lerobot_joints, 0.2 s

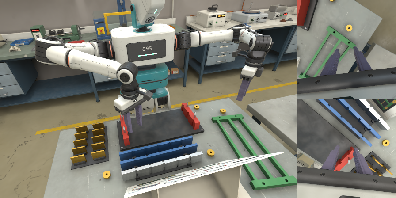R joints 114 33 -112 104 -72 77 33, 438 -136 952, -1 0 -100, 53 -85 -1, 46. L joints 110 76 -100 105 97 -98 65, 408 410 982, -1 0 -100, -59 81 0, 46. Torso joints 344. Base. Camera 951 -176 1464, -79 17 -59, 24 97 -4
{"right_j1.pos": 114.1, "right_j2.pos": 33.0, "right_j3.pos": -112.3, "right_j4.pos": 104.1, "right_j5.pos": -71.7, "right_j6.pos": 77.5, "right_j7.pos": 32.7, "right_grip.pos": 36, "left_j1.pos": 110.3, "left_j2.pos": 75.8, "left_j3.pos": -100.5, "left_j4.pos": 104.9, "left_j5.pos": 97.3, "left_j6.pos": -97.9, "left_j7.pos": 65.3, "left_grip.pos": 36, "t1.pos": 343.7, "forward.pos": 0.0, "left.pos": 0.0, "turn_left.pos": 0.0}

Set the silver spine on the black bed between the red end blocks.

{"right_j1.pos": 109.6, "right_j2.pos": 26.0, "right_j3.pos": -109.5, "right_j4.pos": 91.3, "right_j5.pos": -72.2, "right_j6.pos": 79.4, "right_j7.pos": 11.0, "right_grip.pos": 36, "left_j1.pos": 110.3, "left_j2.pos": 75.8, "left_j3.pos": -100.5, "left_j4.pos": 104.9, "left_j5.pos": 97.3, "left_j6.pos": -97.9, "left_j7.pos": 65.3, "left_grip.pos": 36, "t1.pos": 343.7, "forward.pos": 0.0, "left.pos": 0.0, "turn_left.pos": 0.0}
